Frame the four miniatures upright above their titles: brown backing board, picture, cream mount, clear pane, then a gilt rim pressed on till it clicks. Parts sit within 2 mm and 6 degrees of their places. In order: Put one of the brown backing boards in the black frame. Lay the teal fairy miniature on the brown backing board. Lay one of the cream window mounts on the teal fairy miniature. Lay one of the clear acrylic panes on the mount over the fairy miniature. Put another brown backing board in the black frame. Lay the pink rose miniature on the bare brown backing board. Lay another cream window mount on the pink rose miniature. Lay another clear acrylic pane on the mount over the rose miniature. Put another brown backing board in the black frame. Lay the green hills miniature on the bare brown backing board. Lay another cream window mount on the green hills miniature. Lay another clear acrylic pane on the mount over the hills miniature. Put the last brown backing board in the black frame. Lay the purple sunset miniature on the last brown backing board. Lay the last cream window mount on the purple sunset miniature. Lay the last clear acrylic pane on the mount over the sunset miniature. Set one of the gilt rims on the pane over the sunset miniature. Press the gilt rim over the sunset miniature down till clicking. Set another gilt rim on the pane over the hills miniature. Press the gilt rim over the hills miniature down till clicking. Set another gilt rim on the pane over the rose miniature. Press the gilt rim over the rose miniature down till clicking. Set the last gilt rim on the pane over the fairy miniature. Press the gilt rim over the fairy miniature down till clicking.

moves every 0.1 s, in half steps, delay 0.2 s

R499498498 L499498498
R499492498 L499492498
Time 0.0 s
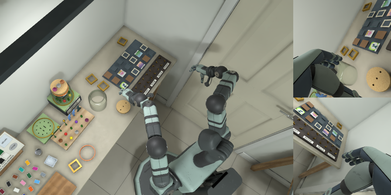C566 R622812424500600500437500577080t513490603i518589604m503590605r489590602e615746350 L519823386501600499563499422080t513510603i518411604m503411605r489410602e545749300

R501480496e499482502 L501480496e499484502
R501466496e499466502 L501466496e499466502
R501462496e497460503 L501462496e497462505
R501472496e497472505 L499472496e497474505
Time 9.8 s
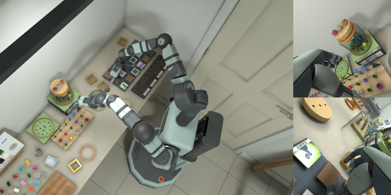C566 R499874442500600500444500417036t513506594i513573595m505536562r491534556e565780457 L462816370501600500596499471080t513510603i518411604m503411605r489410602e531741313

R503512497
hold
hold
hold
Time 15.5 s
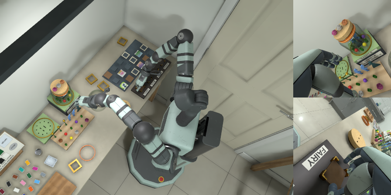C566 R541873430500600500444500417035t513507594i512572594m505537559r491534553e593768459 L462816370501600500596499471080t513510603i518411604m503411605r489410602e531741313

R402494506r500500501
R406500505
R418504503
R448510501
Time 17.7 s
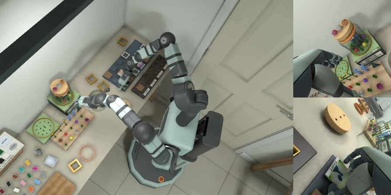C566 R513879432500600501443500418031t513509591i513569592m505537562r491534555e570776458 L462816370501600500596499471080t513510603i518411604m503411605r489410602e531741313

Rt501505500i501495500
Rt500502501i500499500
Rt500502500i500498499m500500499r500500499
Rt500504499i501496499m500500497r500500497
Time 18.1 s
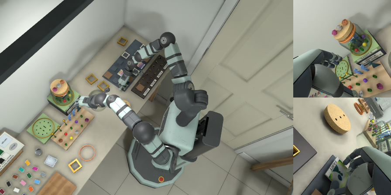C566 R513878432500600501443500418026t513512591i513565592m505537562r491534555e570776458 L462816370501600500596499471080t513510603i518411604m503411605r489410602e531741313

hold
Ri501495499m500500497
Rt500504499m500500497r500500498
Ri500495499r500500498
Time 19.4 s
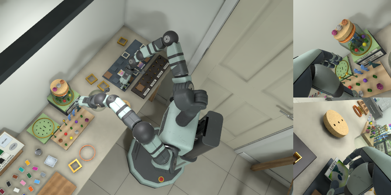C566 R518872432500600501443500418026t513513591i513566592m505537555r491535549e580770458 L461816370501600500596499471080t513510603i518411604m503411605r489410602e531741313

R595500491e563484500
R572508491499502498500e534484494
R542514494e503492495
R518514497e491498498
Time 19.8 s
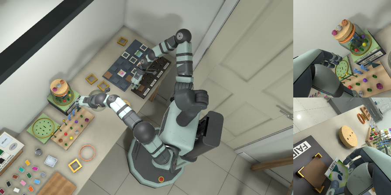C566 R538871430499600500443500418026t513513591i513566592m505537555r491535549e594767459 L462816370501600499596499471080t513510603i518411604m503411605r489410602e531741313

Re492502500
hold
hold
hold
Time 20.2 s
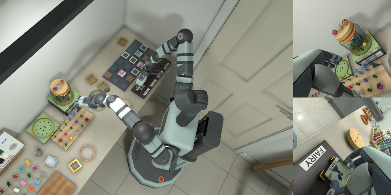C566 R542873430500600500442500418026t513513591i513566592m505537555r491535549e593767459 L461816370501600500596499471080t513510603i518411604m503411605r489410602e531741313

R501500498
R501504498500498500500
R501510498
R501512498
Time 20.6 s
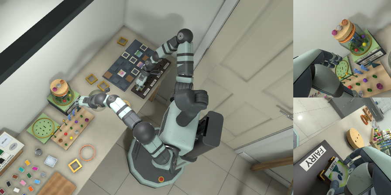C566 R542873430500600500442500418026t513513591i513566592m505537555r491535549e593767459 L462816370501600500596499471080t513510603i518411604m503411605r489410602e531741313

R501512498501500502500
R501510498
hold
hold
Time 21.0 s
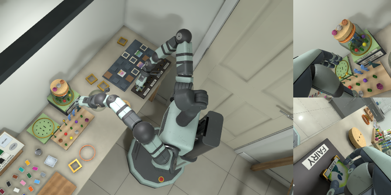C566 R542876430500600500443500418026t513513591i513566592m505537555r491535549e592770460 L462816370501600500596499471080t513510603i518411604m503411605r489410602e531741313

hold
Rt500502500i501497500
Rt500501500i500499500
Rt500499500i500501500
hold
Rt499498500i500502500
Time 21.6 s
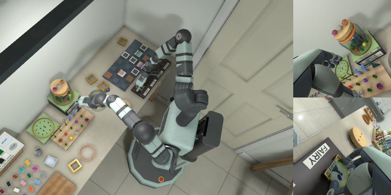C566 R542877430500600500443500418026t513512591i513565592m505537555r491535549e592770460 L462816370501600500596499471080t513510603i518411604m503411605r489410602e531741313

Rt499496501i499505501m500500503r500499503
Rt499495503i499506503m500500505r500499504
Rt500496503m500500505r500499505
Rm500500504
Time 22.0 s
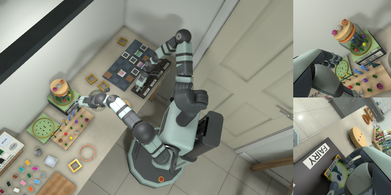C566 R542877430500600500443500418032t513509592i513570593m505537558r491534551e592770460 L462816370501600500596499471080t513510603i518411604m503411605r489410602e531741313

Rr500500502
R502492499m500500502r500500501
R502480499r500500501
R496470516
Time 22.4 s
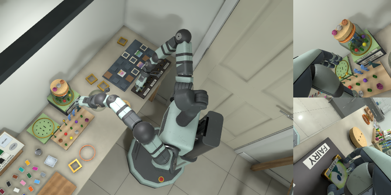C566 R542876430500600500443500418035t513506594i512572595m505537562r491533555e592769460 L462816370501600500596499471080t513510603i518411604m503411605r489410602e531741313

R489468547
R479476577
R474490595
R475500599
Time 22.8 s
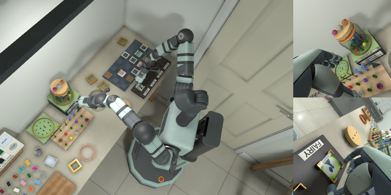C566 R539870439499600500443500418035t513506594i512572595m505537562r491533555e593766458 L462816370501600500596499471080t513510603i518411604m503411605r489410602e531741313

R476502595
R481506572
R491514540
R498514513
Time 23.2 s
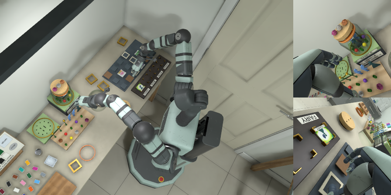C566 R534871459500600500443500418035t513506594i512572595m505537562r491533555e590771461 L462816370501600499596499471080t513510603i518411604m503411605r489410602e531741313

R499506502
hold
hold
hold
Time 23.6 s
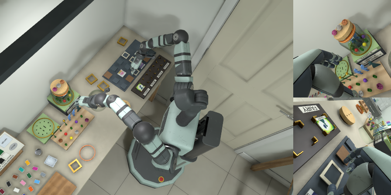C566 R533873461500600500443500418035t513506594i512572595m505537562r491533555e589773461 L462816370501600500596499471080t513510603i518411604m503411605r489410602e531741313

R501508496
R501518496
R501522496
R499520498500500500500
R501512498
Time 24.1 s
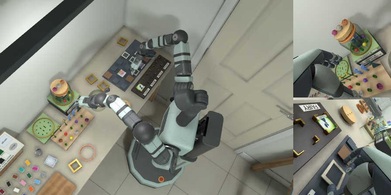C566 R533876461500600500443500418035t513506594i512572595m505537562r491533555e587775462 L462816370501600500596499471080t513510603i518411604m503411605r489410602e531741313

hold
hold
hold
Rt500501498i501498498
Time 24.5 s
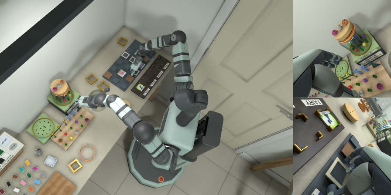C566 R533878461500600500443500418035t513506594i512572595m505537562r491533555e587777463 L462816370501600500596499471080t513510603i518411604m503411605r489410602e531741313

Rt500504497i501495497
Rt500504497
Rt500505498i500496499
Ri500496500
Rt500504500i500495500
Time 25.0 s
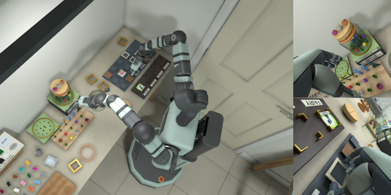C566 R533878461500600500443500418029t513511591i513567592m505537562r491533555e587777463 L462816370501600500596499471080t513510603i518411604m503411605r489410602e531741313

Rt501505500i501495500
Rt500501499i500498499
Rt500504499i500496499m500500498r500501498
R501500498i501496498m500500497r500500497
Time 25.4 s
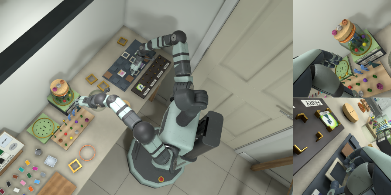C566 R533878461500600500443500418026t513512591i513565592m505537562r491533555e587776463 L462816370501600500596499471080t513510603i518411604m503411605r489410602e531741313

Rt500505499
Rm500500497r500500498
Ri500495499r500500498
Rm500500497r500500498
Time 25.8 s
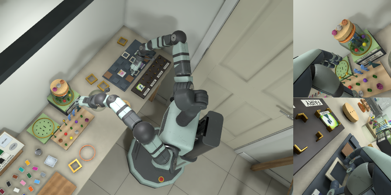C566 R533879461500600500443500418026t513513591i514566591m505537559r491534552e587777463 L462816370501600500596499471080t513510603i518411604m503411605r489410602e531741313

hold
R501496498m500500497r500501498
R501484498
R502472493e512488497
R509462468
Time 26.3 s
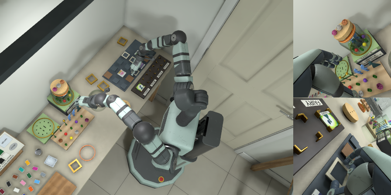C566 R533877461500600500443500418026t513513591i513566592m505537555r491535549e587776462 L462816370501600499596499471080t513510603i518411604m503411605r489410602e531741313

R520460440m500501499r500501499
R527470413
R532488397499500498500
R532498397
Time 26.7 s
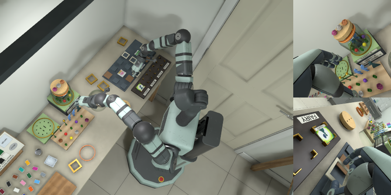C566 R536871450500600500443500418026t513513591i513566592m505537554r491535548e592768459 L462816370501600500596499471080t513510603i518411604m503411605r489410602e531741313

R527504409e491482490
R519510436e482492495
R513514465e484504501
R506510486
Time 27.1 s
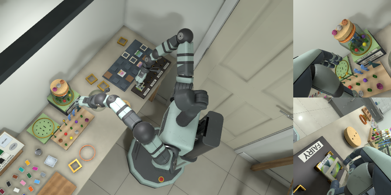C566 R542872431501600500443500418026t513513591i513566592m505538554r491536548e591764457 L462816370501600500596499471080t513510603i518411604m503411605r489410602e531741313

hold
hold
hold
R499502498501500502500
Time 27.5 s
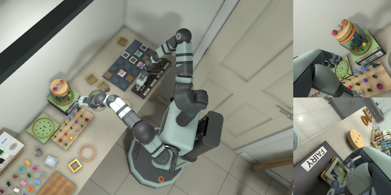C566 R542873430500600500443500418026t513513591i513566592m505538554r491536548e590765457 L462816370501600499596499471080t513510603i518411604m503411605r489410602e531741313

R499506498
R499508498
R501508498
R501508498
R501508498
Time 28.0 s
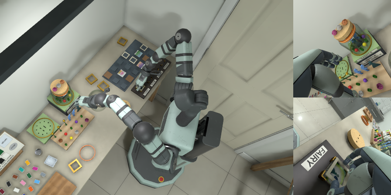C566 R542875430500600500443500418026t513513591i513566592m505538554r491536548e590767458 L462816370501600500596499471080t513510603i518411604m503411605r489410602e531741313

hold
hold
hold
hold
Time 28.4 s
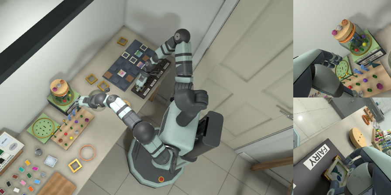C566 R542876430500600500443500418026t513513591i513566592m505538554r491536548e589768459 L462816370501600500596499471080t513510603i518411604m503411605r489410602e531741313

Rt500503499i501496499
Rt500501500i500499500
Rt500499500i500501500
Rt499499500
Ri500502500
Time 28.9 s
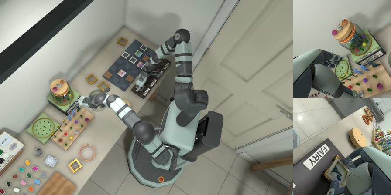C566 R542876430500600500443500418026t513513591i513566592m505538554r491536548e589768459 L462816370501600500596499471080t513510603i518411604m503411605r489410602e531741313

Rt500497501i500504500m500499503r500499502
Rt500494503i499506503m500500505r500499504
Rm500500505r500498505
Rm500500505r500499505
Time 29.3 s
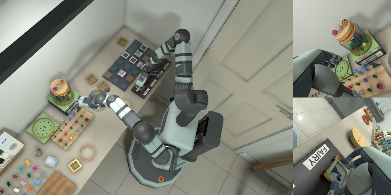C566 R542876430500600500443500418031t513509592i513570593m505537556r491535550e589768459 L462816370501600500596499471080t513510603i518411604m503411605r489410602e531741313

hold
R502496499m500499503
R502488499r500500501
R496478501m500500501
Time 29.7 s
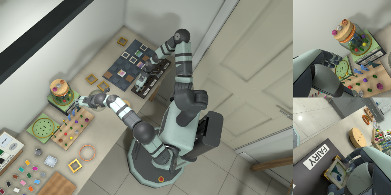C566 R542876430500600500443500418036t513506594i512573595m505537561r491534555e589768459 L462816370501600500596499471080t513510603i518411604m503411605r489410602e531741313

R477472513
R456474529
R438484545
R425494555
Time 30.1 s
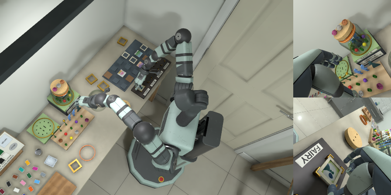C566 R537871433500600500443500418036t513506594i512573595m505537562r492534555e589765457 L462816370501600500596499471080t513510603i518411604m503411605r489410602e531741313

R419500559
R421500557
R421498557
R421498557
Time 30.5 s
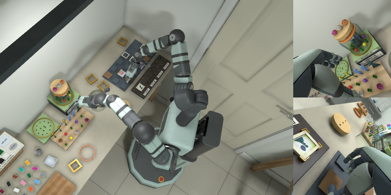C566 R521871446500600500443500418036t513506594i512573595m505537562r492534555e579770458 L461816370501600499596499471080t513510603i518411604m503411605r489410602e531741313

R421498557
R423498556
R428500552
R438504545
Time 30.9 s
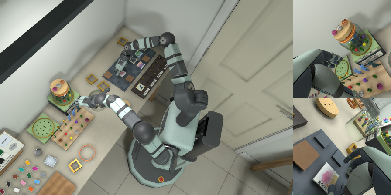C566 R503871458500600500443500418036t513506594i512573595m505537562r492534555e567779458 L462816370501600500596499471080t513510603i518411604m503411605r489410602e531741313

R462510528
R485516513
hold
R501502498
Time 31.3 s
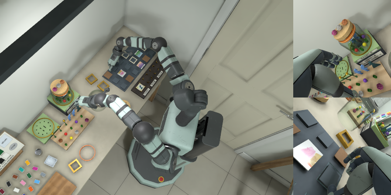C566 R494873465500600500443500418036t513506594i512573595m505537562r492534555e560789457 L461816370501600499596499471080t513510603i518411604m503411605r489410602e531741313

hold
hold
R504506499
R506516500
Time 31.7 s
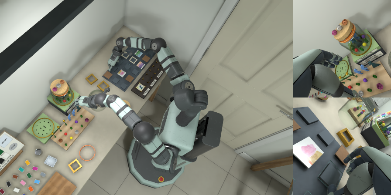C566 R494874465500600500443500418036t513506594i512573595m505537562r492534555e560789457 L462816370501600500596499471080t513510603i518411604m503411605r489410602e531741313

R506522500
R504520499
R503512497
hold
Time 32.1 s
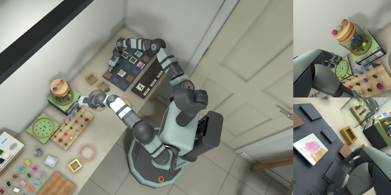C566 R495878466500600500443500418036t513506594i512573595m505537562r492534555e560792457 L462816370501600500596499471080t513510603i518411604m503411605r489410602e531741313

hold
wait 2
Rt500503497i500496497
Rt501505497i501495497
Rt500505497i501495497
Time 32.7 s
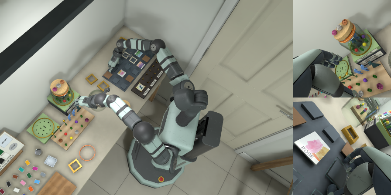C566 R495879466500600500443500418035t513507593i512572594m505537562r492534555e560793457 L462816370501600500596499471080t513510603i518411604m503411605r489410602e531741313

Rt500505499i500496499
Ri500495500
Rt501505500i501495500
Rt500502500i500499500
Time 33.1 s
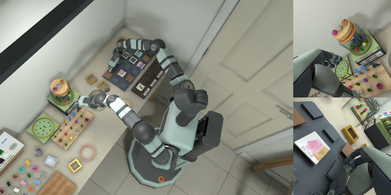C566 R495879466500600500443500418027t513512591i513566591m505537562r492534555e560793457 L462816370501600500596499471080t513510603i518411604m503411605r489410602e531741313

Rt500504499i500497499m500500498r500500498
Rm500500497
Rt501505499i501496499r500500497
Rm500500497
Rt500504499r500500498
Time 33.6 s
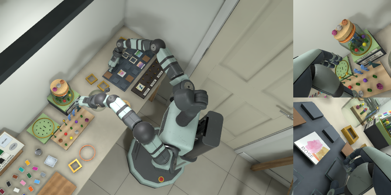C566 R495879466500600500443500418026t513513591i513566591m505537560r492534553e560793457 L462816370501600500596499471080t513510603i518411604m503411605r489410602e531741313

Rm500500497r500500498
R501492498
R501482498i500495499m500500497r500500498
R510468491
R527456478
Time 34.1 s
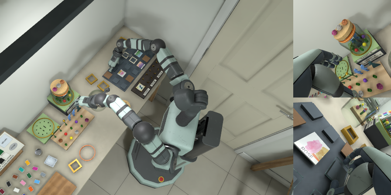C566 R495877466500600500443500418025t513513591i514566592m505537556r492534550e560792457 L462816370501600499596499471080t513510603i518411604m503411605r489410602e531741313

R549460461m500501499r500501499
R570476446e552440506
R580492439e556450507
R584498438e556456505
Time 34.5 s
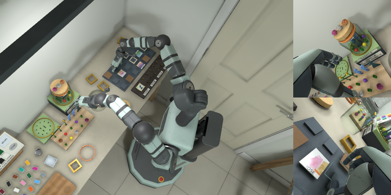C566 R504870459499600500443500418026t513513591i513566592m505537554r492534549e568779458 L462816370501600500596499471080t513510603i518411604m503411605r489410602e531741313

R583498436e552462501
R583498436
R583498436
R583498436
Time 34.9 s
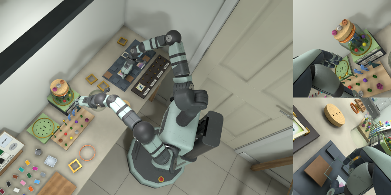C566 R521870446499600500443500418026t513513591i513566592m505538554r492535549e580770458 L462816370501600499596499471080t513510603i518411604m503411605r489410602e531741313

R580498437
R573500443
R554506457
R531512476
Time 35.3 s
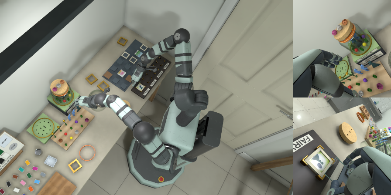C566 R538871433499600500443500418026t513513591i513566592m505538554r492535549e590764457 L462816370501600500596499471080t513510603i518411604m503411605r489410602e531741313

R514512490
R505508496
hold
R501498498
